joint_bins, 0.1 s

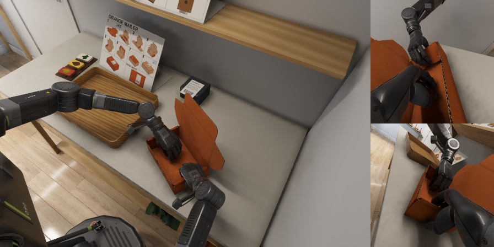R joints 44 32 -47 76 90 -61 -59, 513 -109 33, 5 21 -98, 22 95 22, 36, tips 15 21 124, 21 71 125, 4 73 125, -13 73 122, -28 72 109. L joints 63 26 -80 66 112 -47 -66, 524 29 21, 3 -20 -98, -12 97 -21, 15, tips 15 -32 124, 21 -61 126, 4 -62 125, -13 -62 121, -28 -64 109. Torso joints 307. Base. Camera 268 -421 894, 38 49 -78, 80 -60 1

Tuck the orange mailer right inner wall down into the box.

132 126 124 125 124 124 131 54 128 130 127 128 127 128 128 127 128 128 127 127 128 126 128 128 128 128 128 128 128 128 71 128 128 128 128 128 128 128 128 128 128 128 128 128 128 128 128 128 128 128
